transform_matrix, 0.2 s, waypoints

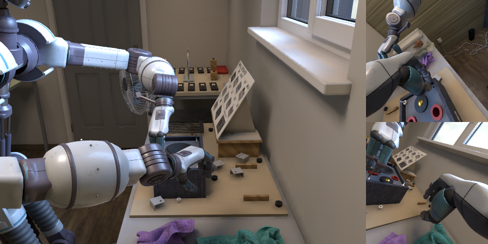R 680 -261 1036, 31 34 -89, 59 66 46, 40, tips 21 27 153, 33 88 155, 9 88 155. L 543 -75 1030, 0 0 -100, 2 100 0, 2, tips 22 -45 153, 33 -66 154, 8 -69 154. Base. Camera 657 -1186 1588, -2 93 -37, 100 1 -3
right matrix: -0.743 0.592 0.312 0.680 0.669 0.660 0.341 -0.261 -0.004 0.462 -0.887 1.036; gripper: 0.040; thumb: 0.021 0.027 0.153; index: 0.033 0.088 0.155; middle: 0.009 0.088 0.155
left matrix: -1.000 0.020 0.002 0.543 0.020 1.000 0.004 -0.075 -0.002 0.004 -1.000 1.030; gripper: 0.002; thumb: 0.022 -0.045 0.153; index: 0.033 -0.066 0.154; middle: 0.008 -0.069 0.154
base: 0.000 0.000 0.000

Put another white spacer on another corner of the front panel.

left matrix: -1.000 0.020 0.002 0.542 0.020 1.000 0.004 -0.074 -0.002 0.004 -1.000 1.025; gripper: 0.000; thumb: 0.021 -0.053 0.151; index: 0.033 -0.062 0.152; middle: 0.008 -0.064 0.152
